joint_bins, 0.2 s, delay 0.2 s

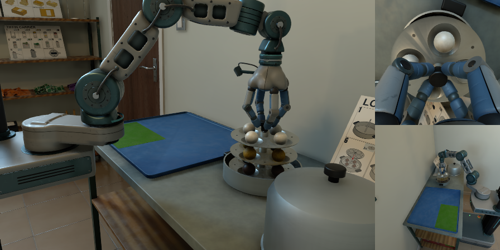R joints 45 -15 31 74 -1 76 -1, 571 -336 1000, 0 1 -100, 89 -46 -1, 25, tips 0 -20 158, 22 0 157, 0 23 158, -22 0 157. Torso joints 582. Base. Camera -79 -905 1243, 54 79 -29, 83 -56 1

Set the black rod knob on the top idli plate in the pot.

123 135 127 129 129 127 204 15 128 127 128 128 128 128 127 128 127 128 128 128 128 128 128 128
